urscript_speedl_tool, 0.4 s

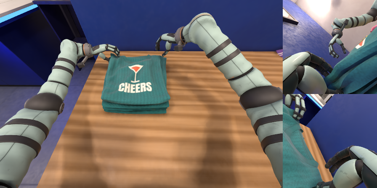R 99 276 478, -20 96 22, -59 -29 75, 31, tips 13 18 105, 18 61 106, 3 61 105. L -137 307 470, 70 71 12, -70 71 -12, 33, tips 12 -15 104, 18 -60 105, 4 -61 105. Base. Head 0 36. Camera 1216, 0 80 60, 100 0 0

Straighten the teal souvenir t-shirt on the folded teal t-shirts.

speedl(in_tool([-0.048, -0.049, -0.037, -0.46, 0.13, -0.39]), a=5) # right
rq_move(137) # right
set_thumb([0.000, -0.007, 0.000]) # right
set_index([0.000, 0.003, 0.000]) # right
set_middle([0.000, 0.004, 0.000]) # right
speedl(in_tool([-0.001, 0.034, -0.038, 0.00, 0.00, 0.00]), a=5) # left
rq_move(119) # left
set_thumb([0.002, -0.001, 0.003]) # left
set_index([0.000, 0.000, 0.000]) # left
set_middle([0.000, 0.000, 0.000]) # left
set_base([0.000, 0.000, 0.000])
set_head([0.00, 0.00])
